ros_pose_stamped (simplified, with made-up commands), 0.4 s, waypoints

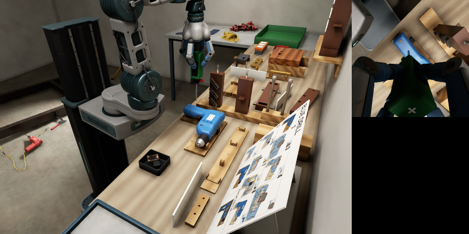R 293 235 277, 4 1 -100, 98 17 4, 34, tips 0 -26 155, 26 0 156, 0 28 156, -28 0 156. Base. Camera 803 -538 624, -53 65 -55, 79 61 -3
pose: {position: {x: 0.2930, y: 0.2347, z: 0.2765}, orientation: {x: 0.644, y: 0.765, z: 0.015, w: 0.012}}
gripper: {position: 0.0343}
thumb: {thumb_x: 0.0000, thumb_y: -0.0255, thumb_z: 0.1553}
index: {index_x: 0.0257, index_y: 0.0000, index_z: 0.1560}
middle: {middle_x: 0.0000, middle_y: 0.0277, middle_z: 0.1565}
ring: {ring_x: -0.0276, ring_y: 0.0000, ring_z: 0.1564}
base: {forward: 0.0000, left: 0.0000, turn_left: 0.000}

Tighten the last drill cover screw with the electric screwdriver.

pose: {position: {x: 0.3989, y: 0.2517, z: 0.2778}, orientation: {x: 0.664, y: 0.747, z: 0.016, w: 0.010}}
gripper: {position: 0.0197}
thumb: {thumb_x: 0.0000, thumb_y: 0.0112, thumb_z: 0.1303}
index: {index_x: -0.0253, index_y: 0.0000, index_z: 0.1107}
middle: {middle_x: 0.0000, middle_y: -0.0255, middle_z: 0.1108}
ring: {ring_x: 0.0253, ring_y: 0.0000, ring_z: 0.1109}
